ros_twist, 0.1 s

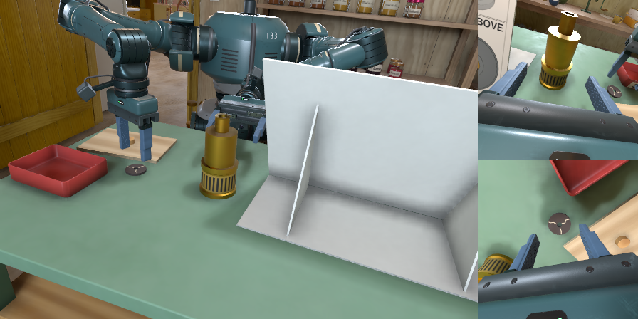R 506 -298 56, 0 0 -100, -73 -68 0, 67. L 497 -89 96, 90 -36 -25, -38 -93 -1, 97. Base. Camera 1154 -183 364, -88 15 -45, 13 99 9

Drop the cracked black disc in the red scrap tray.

right_twist: {linear: {x: -0.005, y: 0.002, z: -0.011}, angular: {x: 0.00, y: 0.00, z: 0.00}}
right_gripper: {position: 0.067}
left_twist: {linear: {x: 0.000, y: 0.000, z: 0.000}, angular: {x: 0.00, y: 0.00, z: 0.00}}
left_gripper: {position: 0.097}
cmd_vel: {linear: {x: 0.000, y: 0.000}, angular: {z: 0.00}}
